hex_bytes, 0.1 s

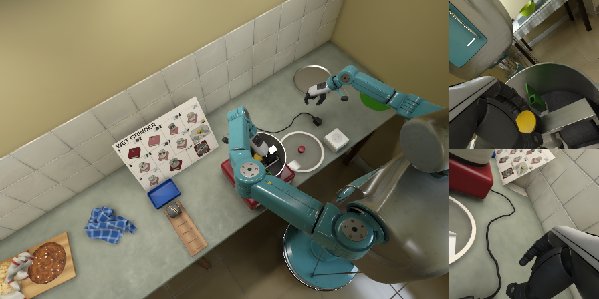R 352 1152 811, 0 100 0, -98 0 17, 20, tips 15 23 124, 15 71 126, 6 43 75. L 69 1066 487, 0 100 0, -80 0 60, 33, tips 16 -23 124, 21 -70 125, 4 -71 125. Base. Camera 1289, -6 89 44, 100 7 0

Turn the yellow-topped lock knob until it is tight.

800800800800800800CB98008008008008008008008008008008008007FF80BA0FD0F800800800800800800800800800800800800
